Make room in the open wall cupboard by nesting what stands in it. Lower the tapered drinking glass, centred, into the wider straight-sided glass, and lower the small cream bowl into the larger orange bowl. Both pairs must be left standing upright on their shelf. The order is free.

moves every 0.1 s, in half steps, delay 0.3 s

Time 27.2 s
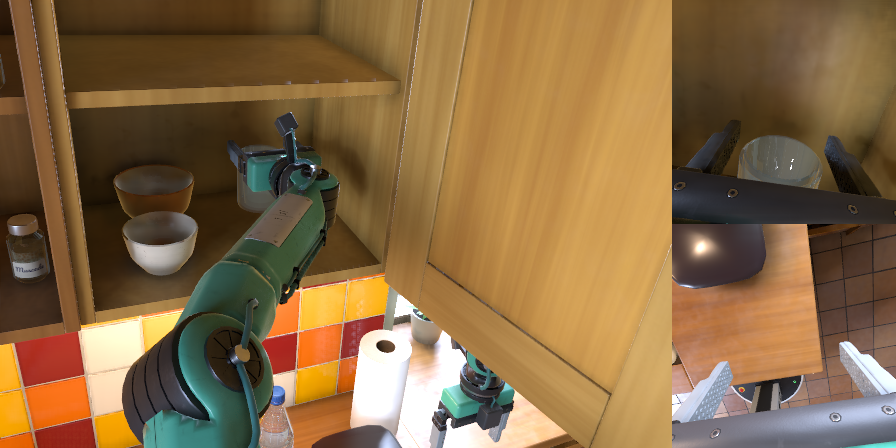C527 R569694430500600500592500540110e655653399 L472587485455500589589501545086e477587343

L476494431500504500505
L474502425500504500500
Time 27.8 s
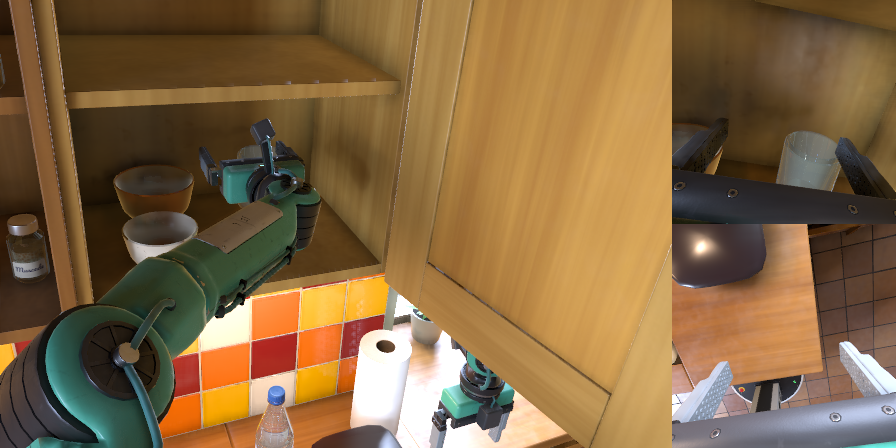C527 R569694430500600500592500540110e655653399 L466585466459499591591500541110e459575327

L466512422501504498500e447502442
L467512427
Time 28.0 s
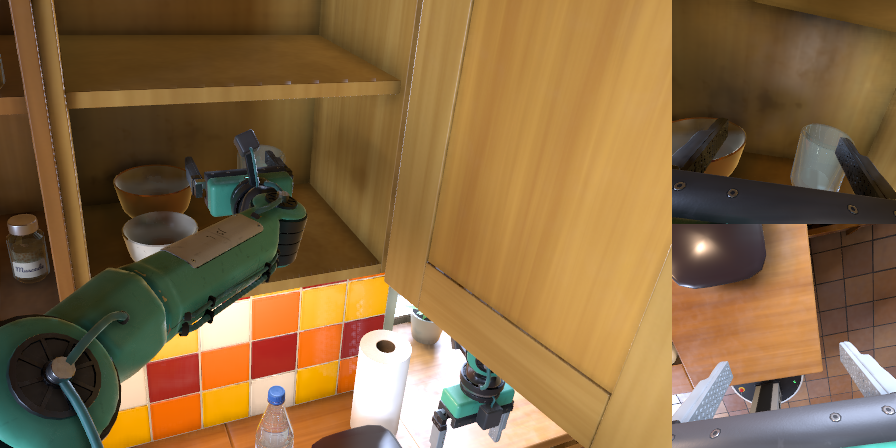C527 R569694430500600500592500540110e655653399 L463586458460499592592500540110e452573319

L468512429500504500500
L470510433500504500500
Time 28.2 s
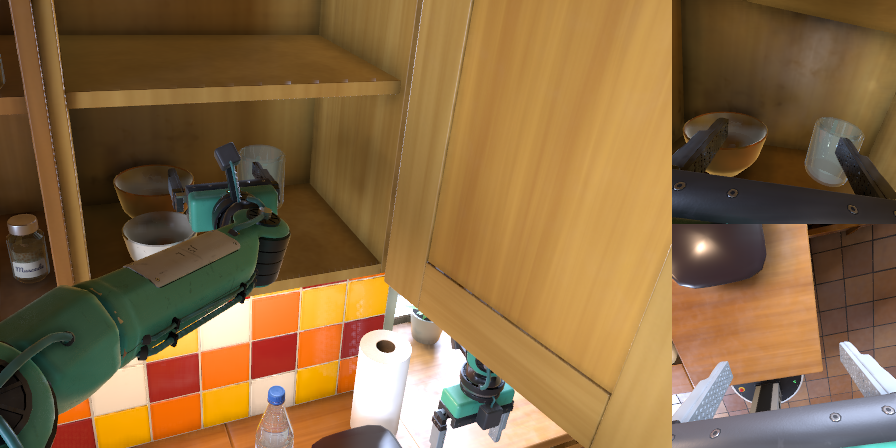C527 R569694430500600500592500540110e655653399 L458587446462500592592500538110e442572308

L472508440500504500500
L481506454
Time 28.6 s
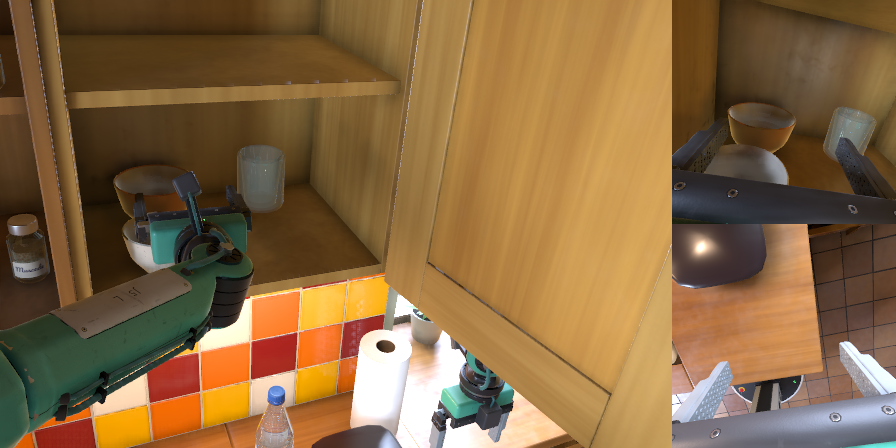C527 R568694430500600500592500540110e655653399 L452590434464499593593499536110e434573298

hold
hold
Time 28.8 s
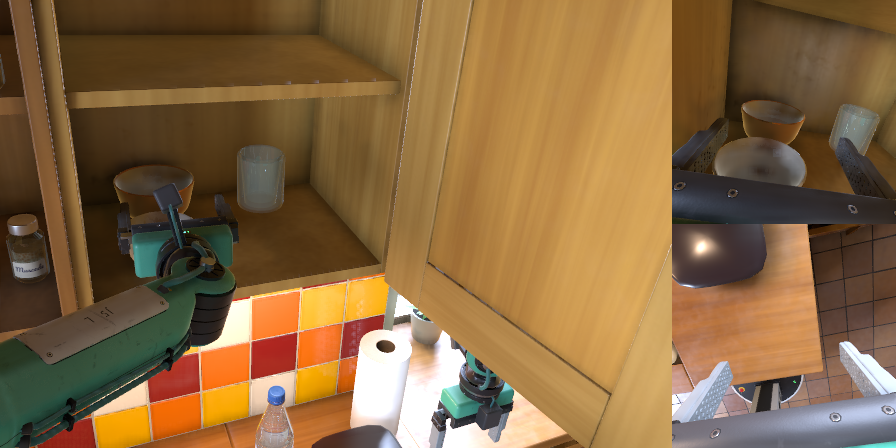C527 R568694430500600500592500540110e655653399 L450590428465499594594499535110e431574293

L502498496
L500498496
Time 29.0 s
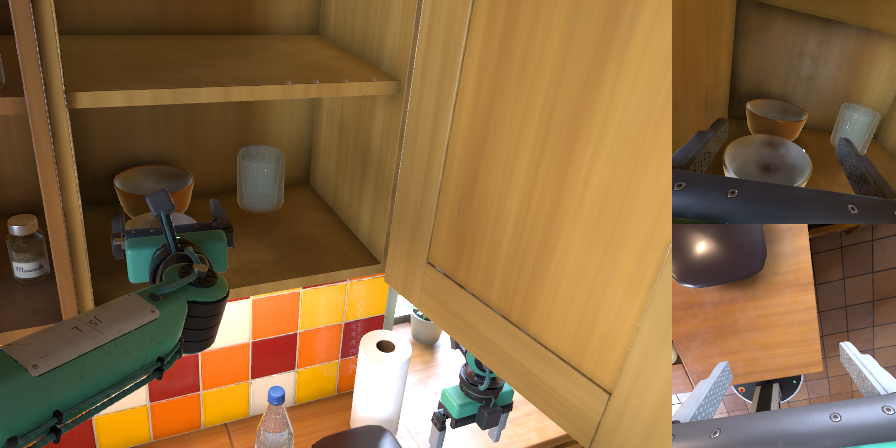C527 R568694430500600500592500540110e655653399 L449591427466499594594499534110e429575291

L493494501
L486490507
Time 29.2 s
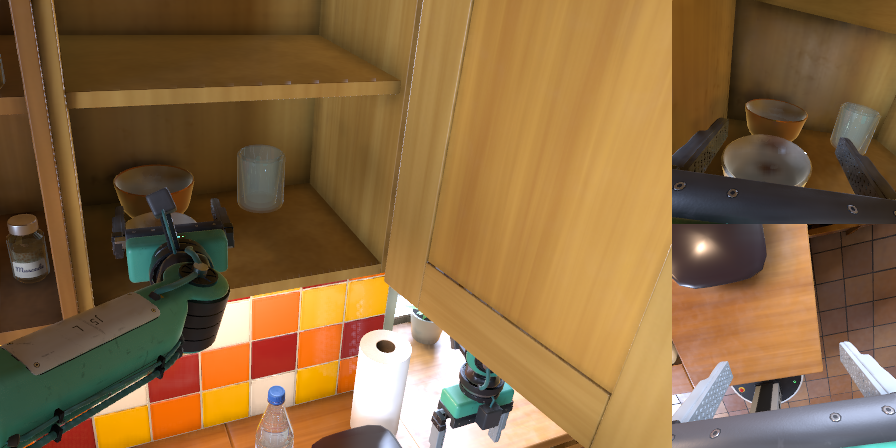C527 R568694430500600500592500540110e655653399 L449591427466500594594500534110e430575291

L483496510
L484506511497500501500
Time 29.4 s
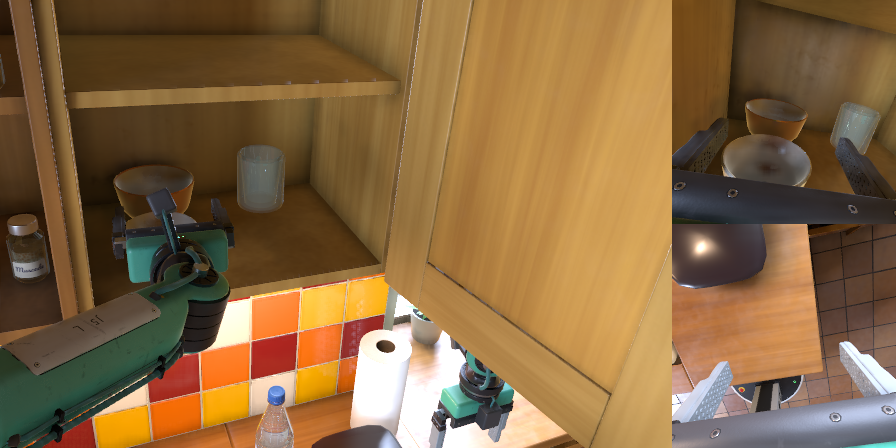C527 R568694430500600500592500540110e655653399 L449591427466499594594500534110e429575291

L488520508
L494532504
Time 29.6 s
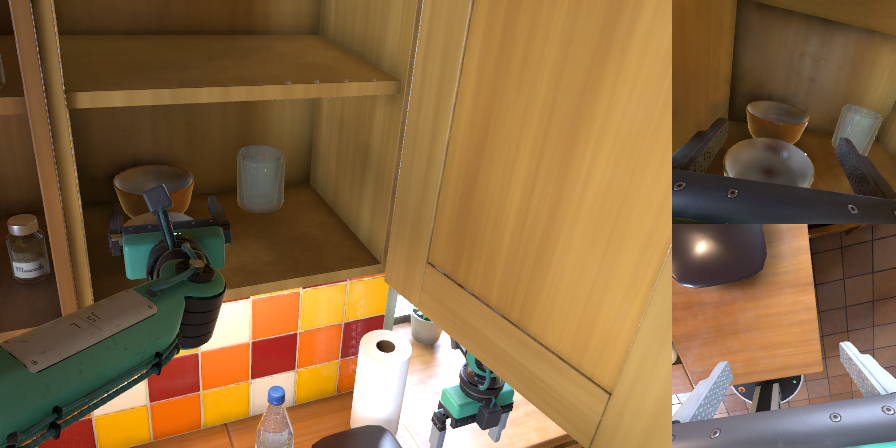C527 R568694430500600500592500540110e655653399 L447590428466499594594499534110e430575291

L497532503
L499522502502500501500e500512515
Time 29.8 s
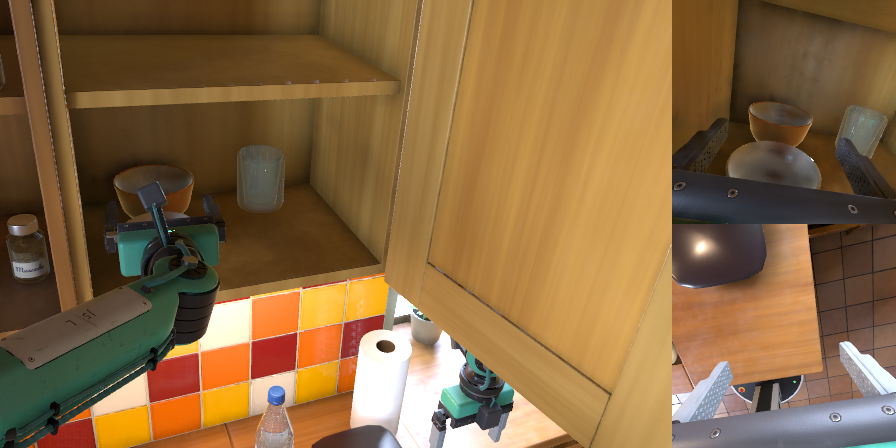C527 R568694430500600500592500540110e655653399 L446591430466500594594500534110e429576292

L501512498
hold
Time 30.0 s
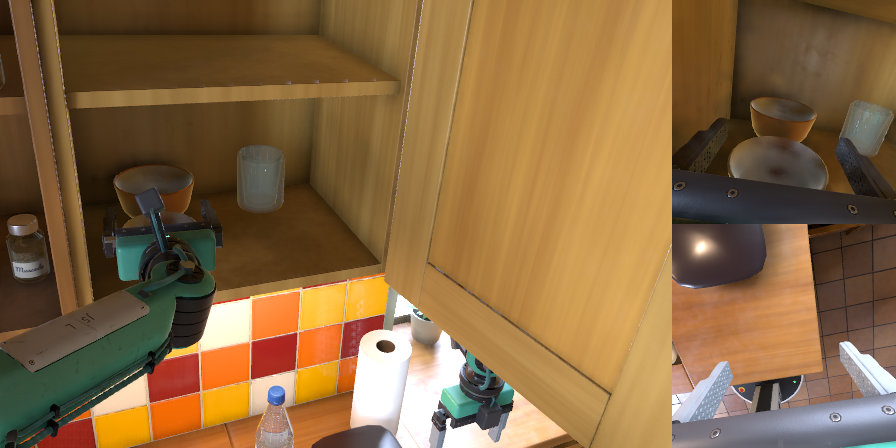C527 R568694430500600500592500540110e655653399 L445594431466501594594500534110e429577293

hold
L502496496500500500496
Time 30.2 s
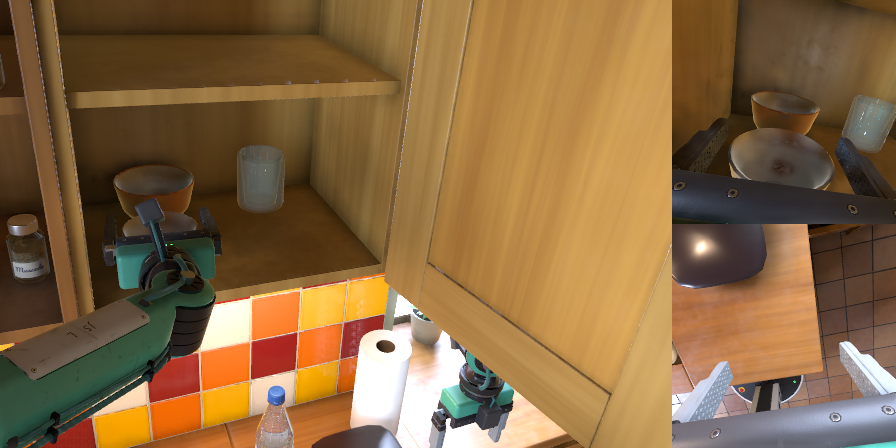C527 R568694430500600500592500540110e655653399 L444597431466500594594500534110e428579294

hold
L499498497500500500496
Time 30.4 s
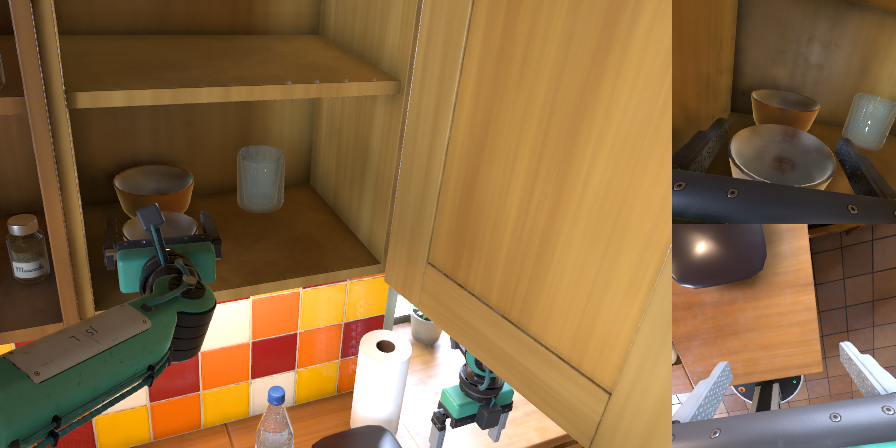C527 R568694430500600500592500540110e655653399 L445598431466500594594501534110e428579294

hold
L502498496500500500496
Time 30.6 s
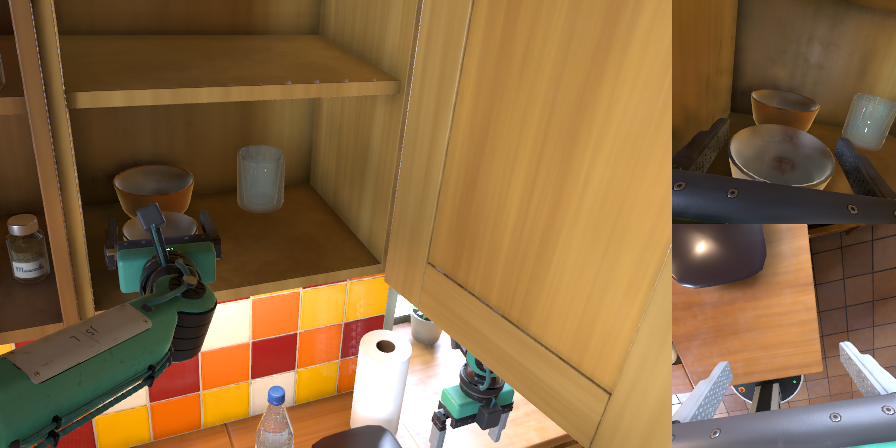C527 R568694430500600500592500540110e655653399 L445598431466500594594501534106e428579294

L502498496
L502498496500500500496
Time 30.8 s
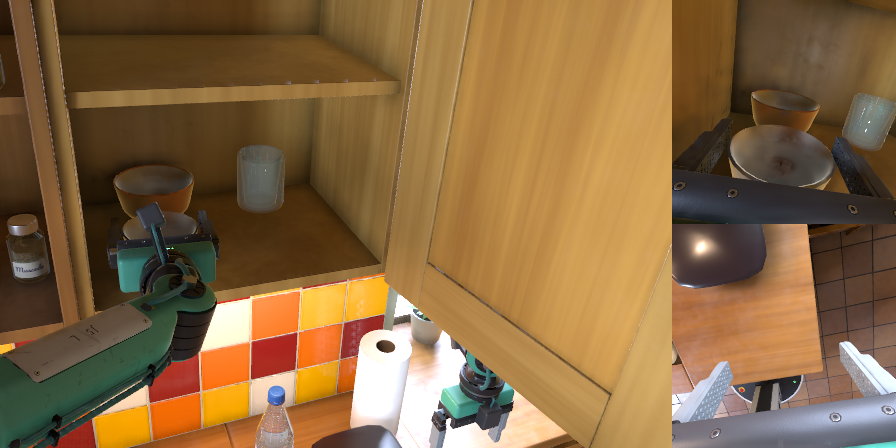C527 R568694430500600500592500540110e655653399 L445598431466500594594501534102e428579294

hold
L501496498500500500496
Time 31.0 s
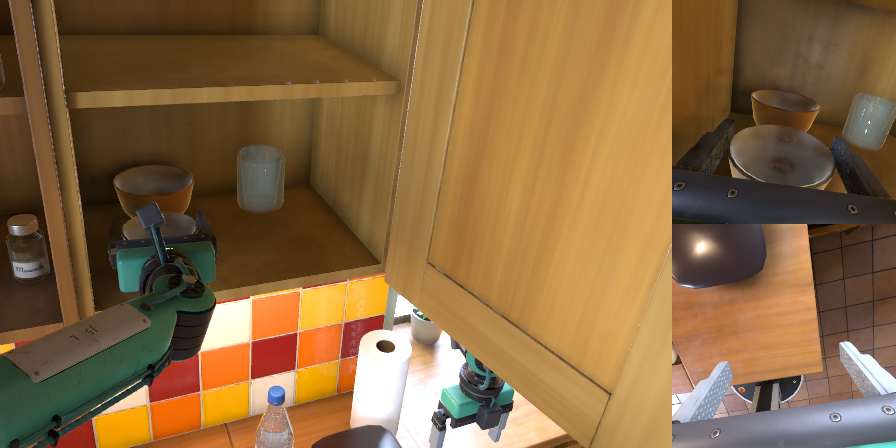C527 R568694430500600500592500540110e655653399 L444598431466500594594501534098e428579294

L501492498500500500505
L501484498
L499472502
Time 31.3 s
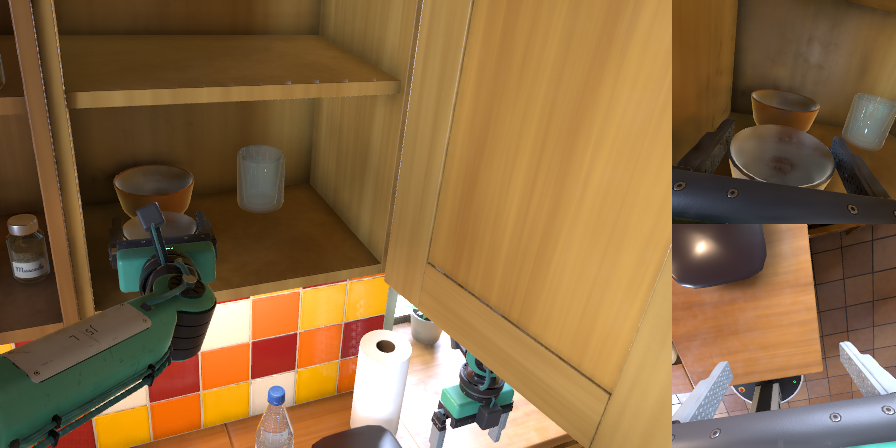C527 R568694430500600500592500540110e655653399 L445598431466500594594501534097e428579294

L498464506502500501500
L498466506
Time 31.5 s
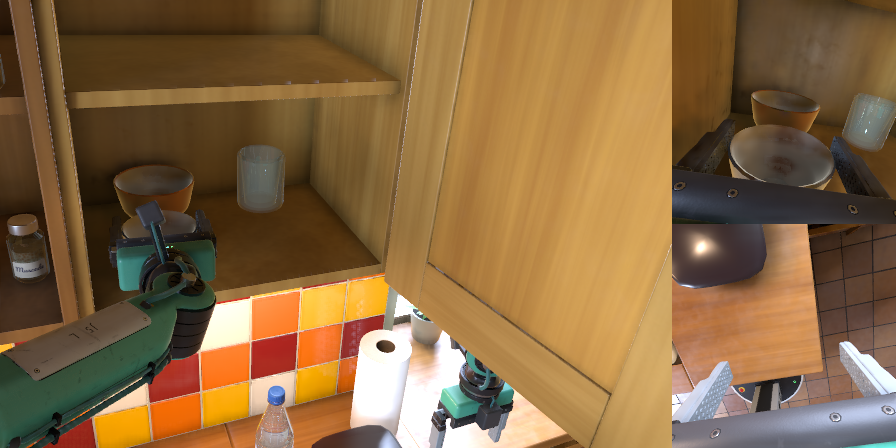C527 R568694430500600500592500540110e655653399 L444597431466500594594501534097e429578294

L500474504
L499486502502500501500
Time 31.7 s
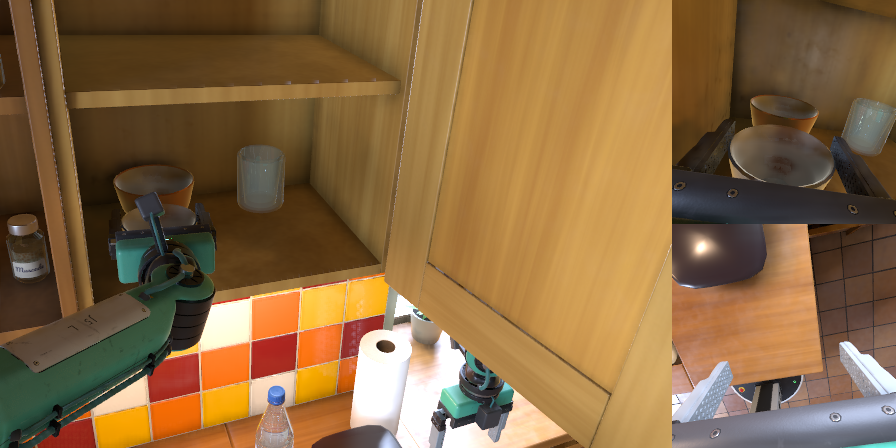C527 R568694430500600500592500540110e655653399 L444594432466500594594501534097e429577294

hold
L500498496
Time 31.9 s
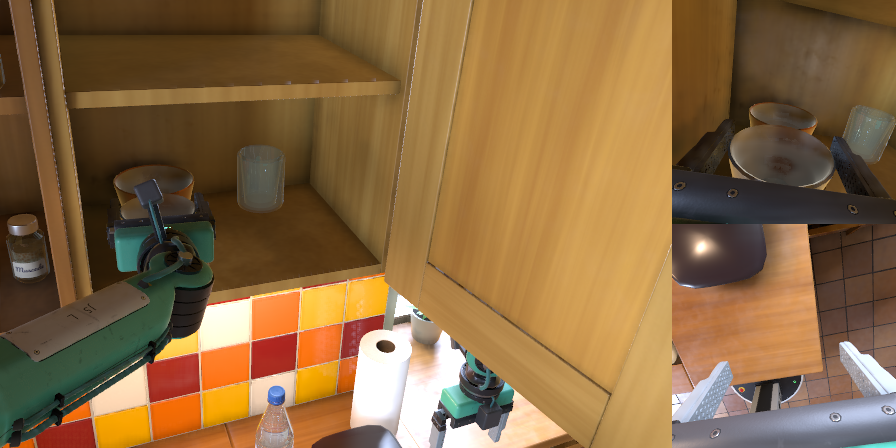C527 R568694430500600500592500540110e655653399 L444591433466500594594501534097e430576294

hold
hold
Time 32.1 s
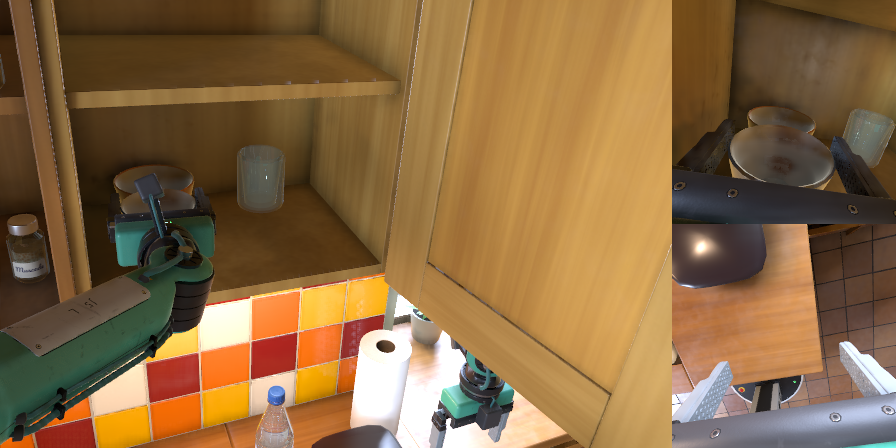C527 R569694430500600500592500540110e655653399 L444590434466499594594501534097e431576294

hold
L503498497
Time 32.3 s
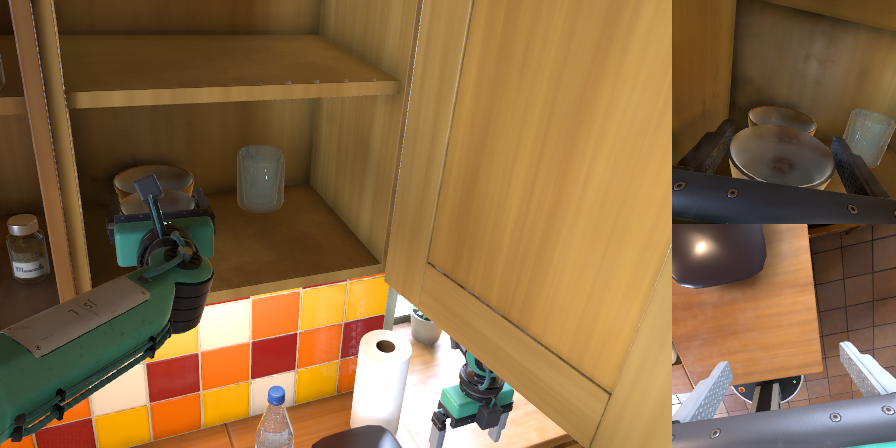C527 R568694430500600500592500540110e655653399 L444590434466499594594501534097e430576294

hold
hold
hold
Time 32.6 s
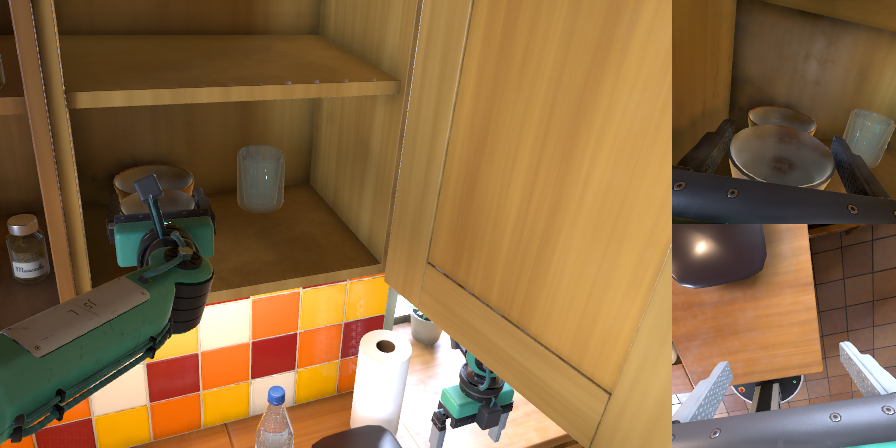C527 R568694430500600500592500540110e655653399 L444590434466499594594501534097e430576294

L499488502
L497476507503500499500
L495458517504498500500
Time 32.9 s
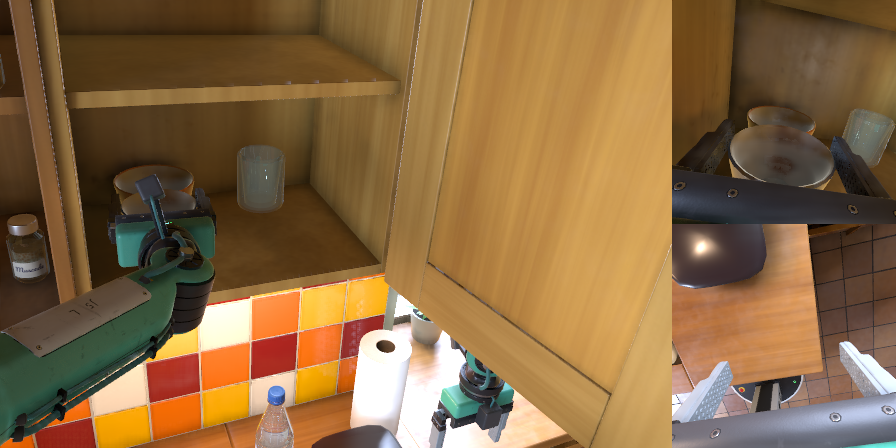C527 R568694430500600500592500540110e655653399 L444590434466499594594501534097e431576294

L491448526506498502500
L489448535509500504500
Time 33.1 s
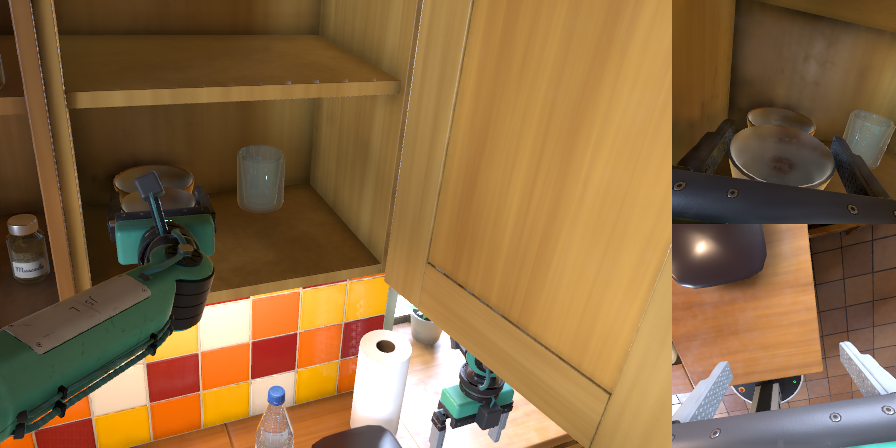C527 R568694430500600500592500540110e655653399 L444589434466499594594500534097e431576295

L487458540511500505500
L485472546511498505500e518514549
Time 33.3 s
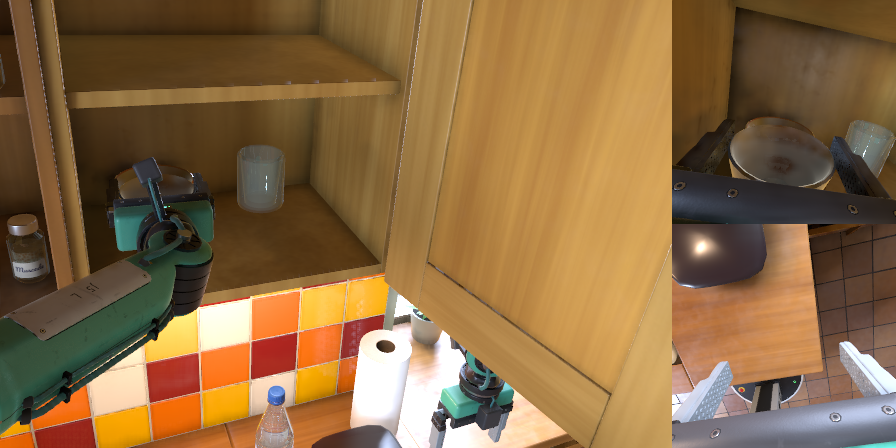C527 R568694430500600500592500540110e655653399 L443584437465497594594500535097e432575296

L480484550510498502500e520520554
L481492553e522522555
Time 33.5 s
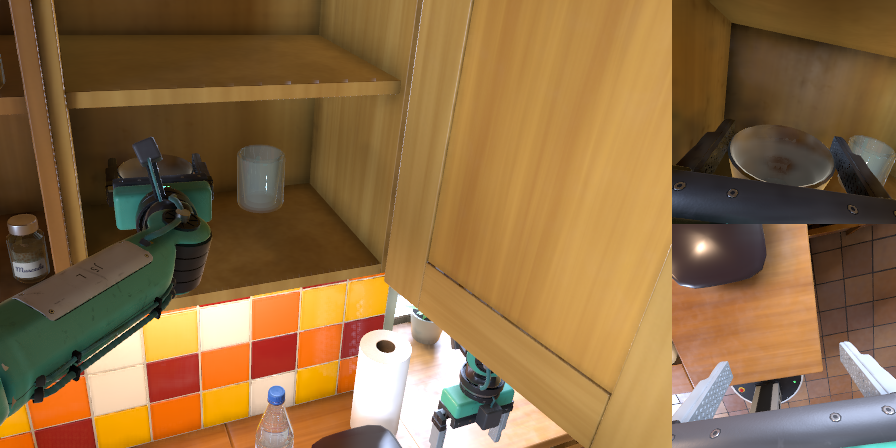C527 R569694430500600500592500540110e655653399 L441579441465494594594500535097e434574299

L482500551e525520552
L486510548496502498500
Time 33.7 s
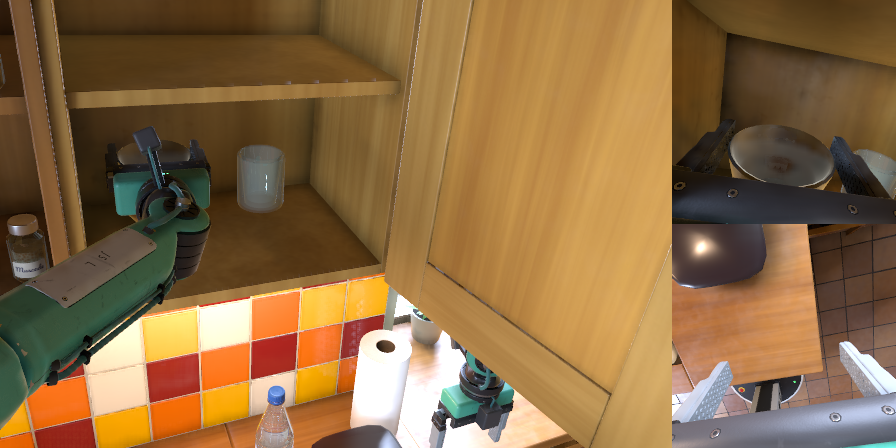C527 R568694430500600500592500540110e655653399 L439577447465490593593500536097e436575303

L485522544491502496500
L487534536488500497500
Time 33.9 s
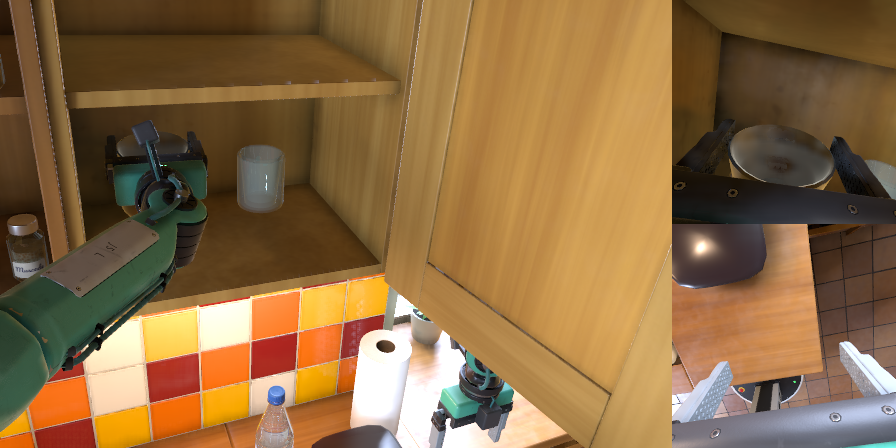C527 R568694430500600500592500540110e655653399 L437577454465488593593500536097e438577309

L490542524488500497500
L495550511491500496500
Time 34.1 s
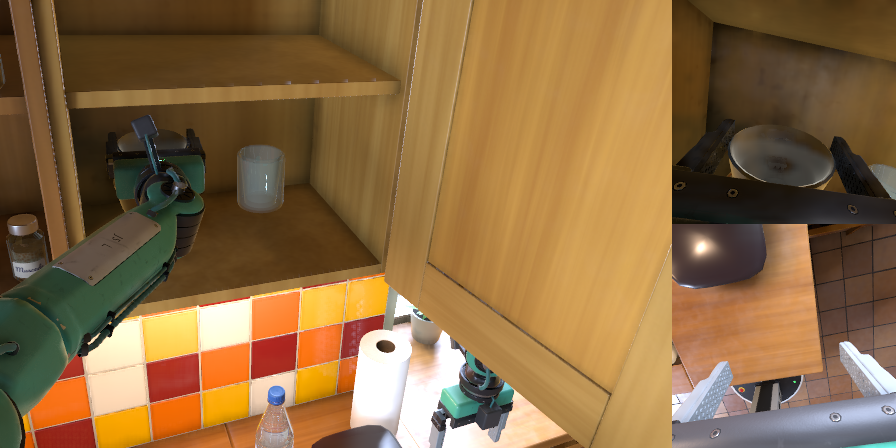C527 R568694430500600500592500540110e655653399 L436578459465491593594500535097e440579313

L497552501494500498500
L499540497496500498500
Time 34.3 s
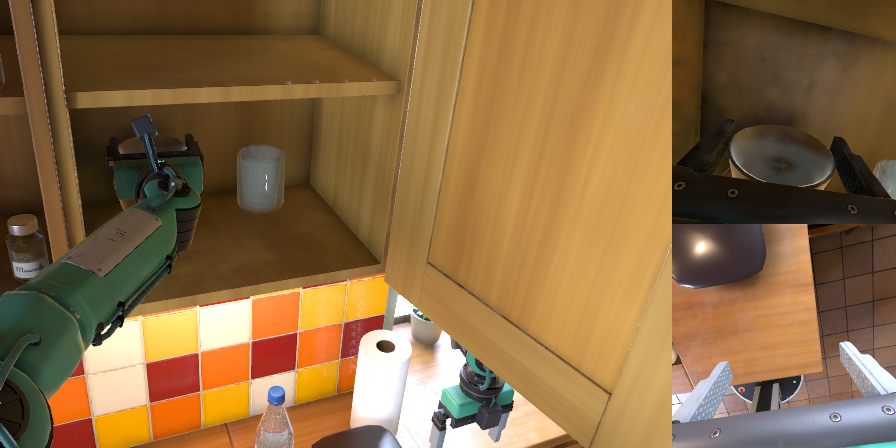C527 R569694430500600500592500540110e655653399 L434583463465495594594500535097e443580317

L500526496
L500512496
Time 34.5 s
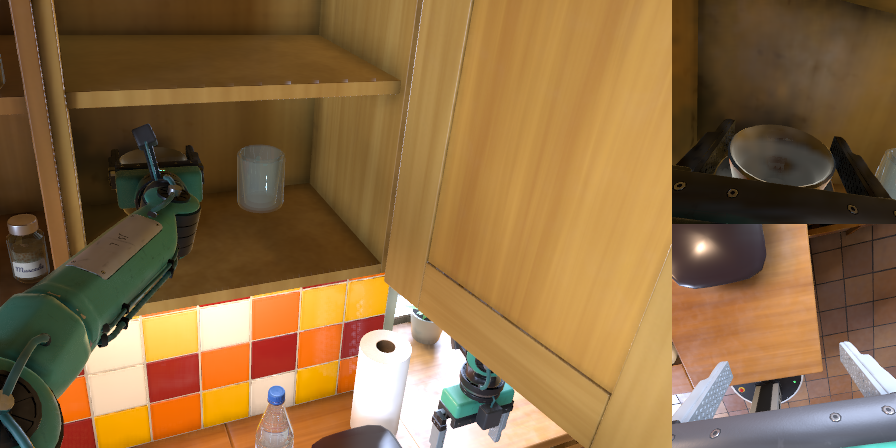C527 R569694430500600500592500540110e655653399 L434589465465499594594500535097e444581319

L500502496500500500513
hold
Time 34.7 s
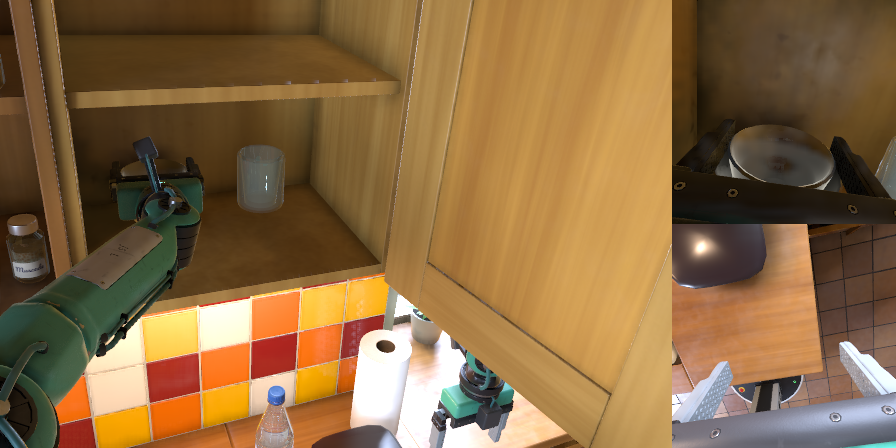C527 R568694430500600500592500540110e655653399 L434593465465500594594500535097e443583319

hold
hold
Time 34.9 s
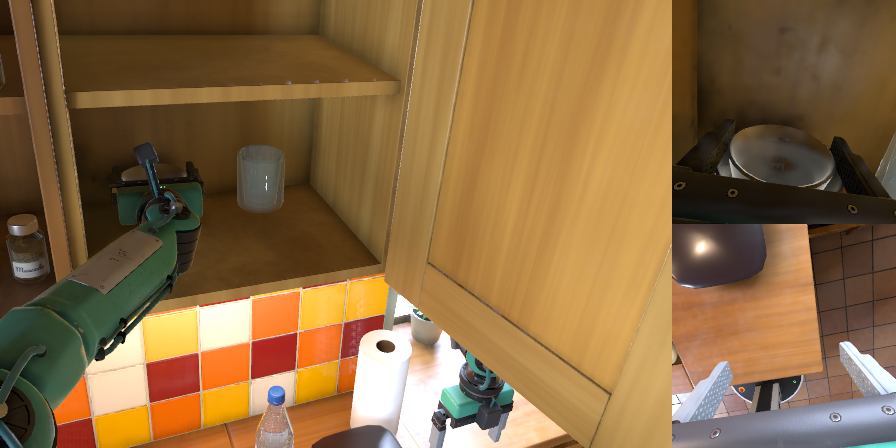C527 R568694430500600500592500540110e655653399 L434594465465500594594500535097e442584319

hold
hold
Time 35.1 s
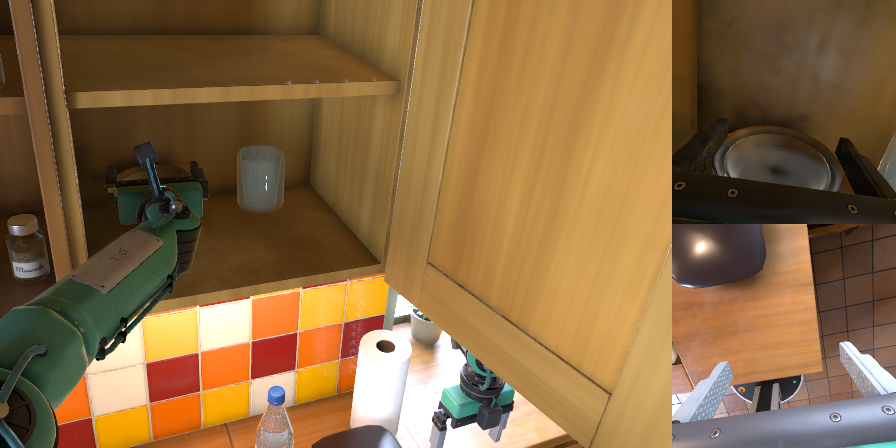C527 R569694430500600500592500540110e655653399 L434594465465500594594500535110e442584319

hold
L502494496
L500490496
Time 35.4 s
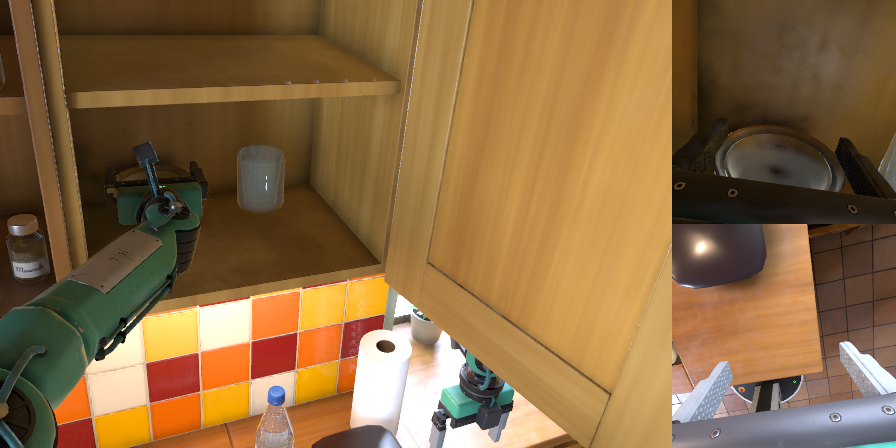C527 R568694430500600500592500540110e655653399 L433594465465500594594500535110e442584319

L501488492
L505486485
L510480472
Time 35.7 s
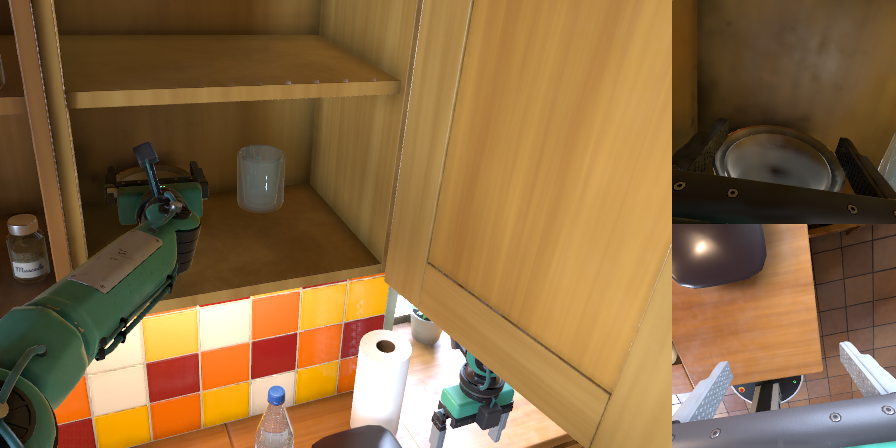C527 R568694430500600500592500540110e655653399 L434594465465500594594500535110e442584319

L517476455
L525472432
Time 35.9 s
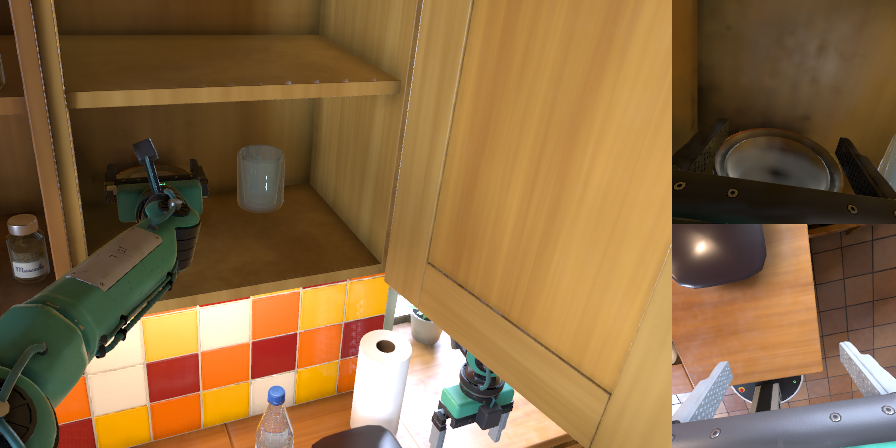C527 R568694430500600500592500540110e655653399 L434593464465500594594500535110e442583319

L531474413e478468440
L535480404e476470435
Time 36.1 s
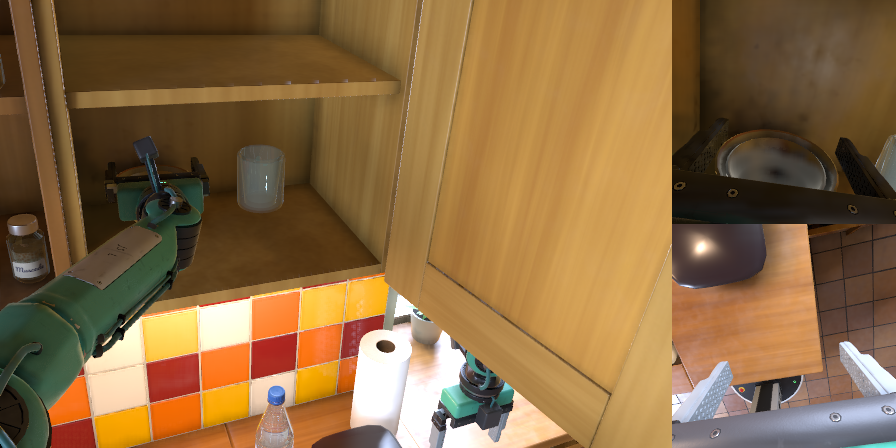C527 R568694430500600500592500540110e655653399 L435591462465500594594500535110e442581317

L539488401e476476435
L539490401e476482435
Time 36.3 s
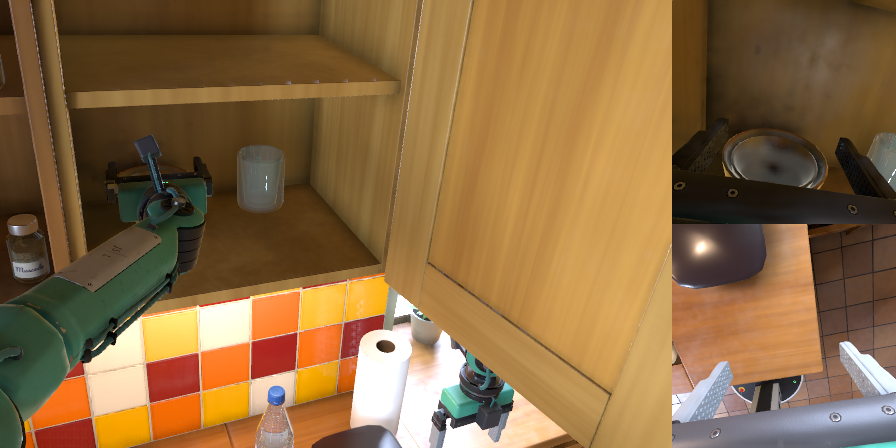C527 R569694430500600500592500540110e655653399 L437588456465500594594500535110e439578311

L539492401e480486437
L540492402502500501500e482486436
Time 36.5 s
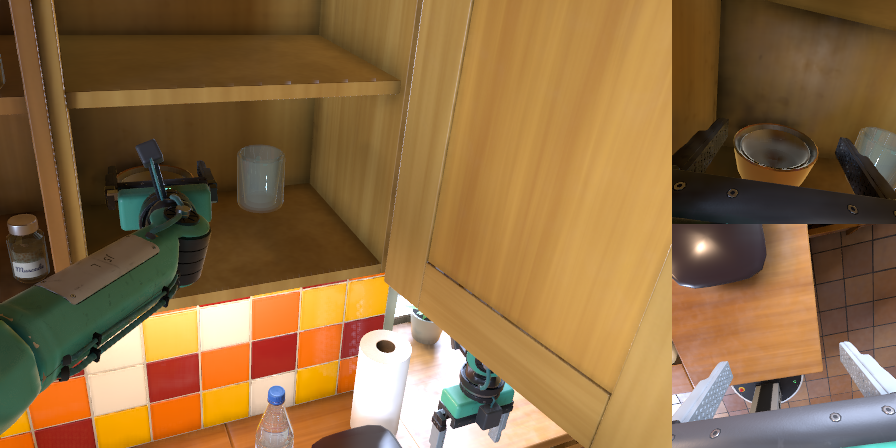C527 R569694430500600500592500540110e655653399 L441586446465500594594500535110e436574303

L540494402e484488436
L539492401e486490437
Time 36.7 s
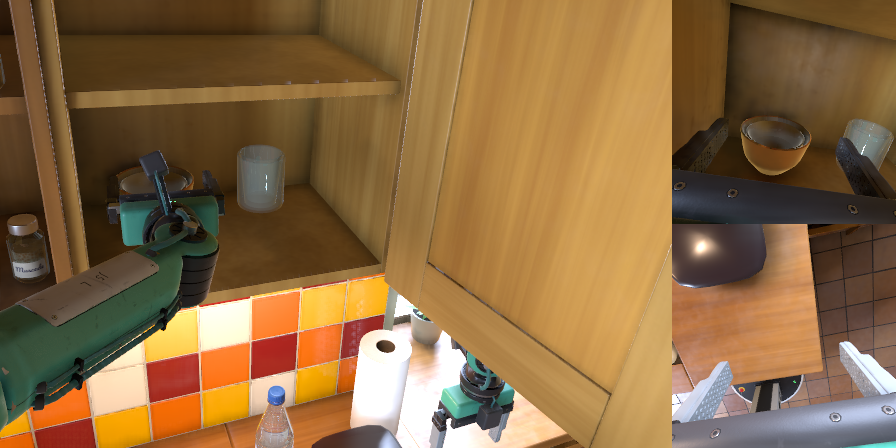C527 R569694430500600500592500540110e655653399 L445585435465500594594500535110e434572295

L538494403e479506443
L534494412e472520453
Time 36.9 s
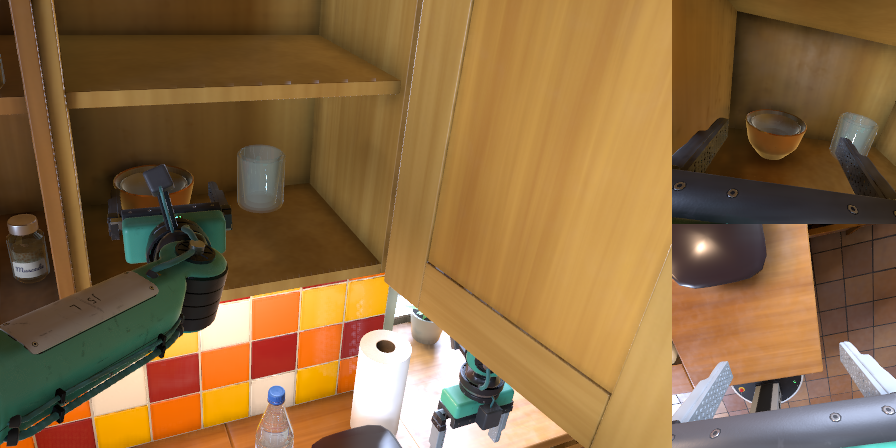C527 R568694430500600500592500540110e655653399 L449584425465500594594500535110e431571288

L528494425
L521496448
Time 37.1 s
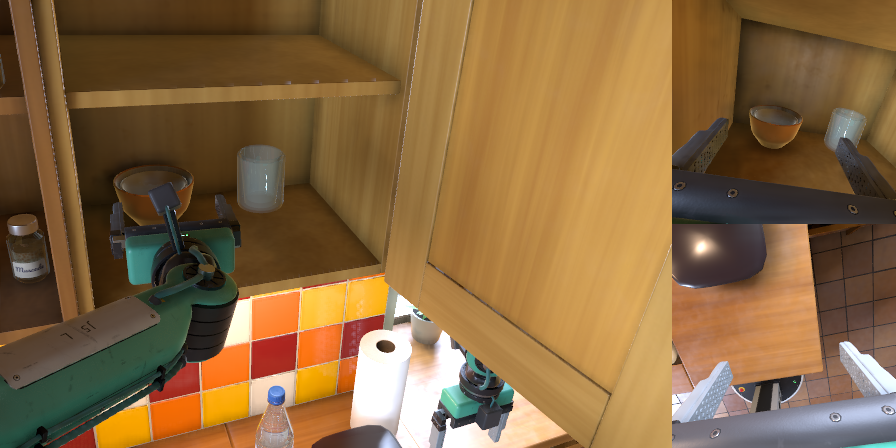C527 R568694430500600500592500540110e655653399 L453584414465499594594500535110e430569280

L514498469
L508498486
